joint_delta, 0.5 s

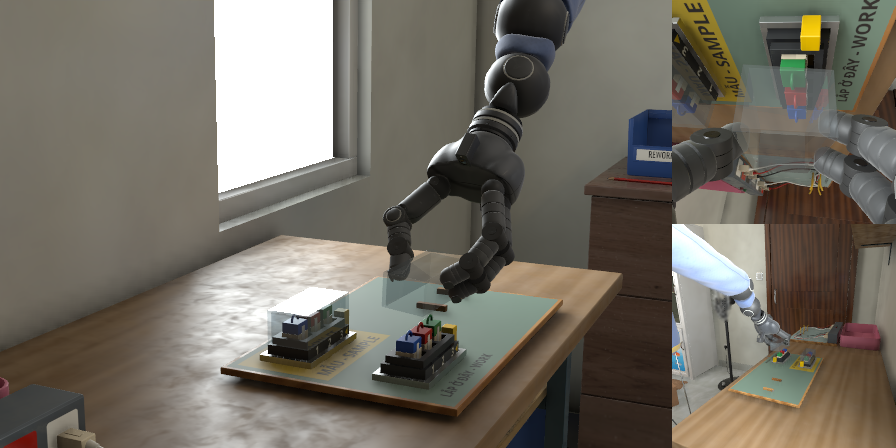R joints 108 23 -112 118 -29 -10 17, 686 209 115, 24 66 -71, -96 27 -7, 45, tips 0 -35 176, 15 33 178, -15 33 178. Torso joints 545. Camera 448 1284 406, 30 -93 -21, -95 -31 0

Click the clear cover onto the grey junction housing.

R469476497458527548418485t500512497i500490498m500491498
